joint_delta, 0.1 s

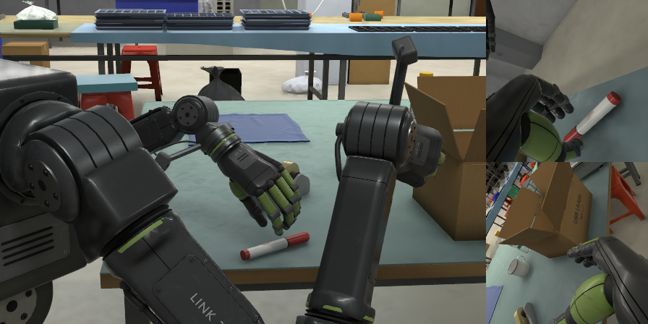R joints 11 44 29 127 -116 76 -86, 466 -332 980, 57 79 -23, 73 -62 -28, 96, tips 15 -12 123, 21 106 124, 4 106 125, -13 107 122, -28 104 102. L joints 54 7 -52 92 65 -69 -49, 470 -131 797, 36 -23 -90, 26 96 -14, 35, tips 15 -22 124, 21 -72 125, 4 -72 125, -12 -72 122, -27 -75 109. Torso joints 264. Camera -339 -743 1220, 73 61 -30, 64 -77 1

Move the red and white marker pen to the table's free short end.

L481496488490486521489500t500500500i500500500m500500500r500500500l500500500
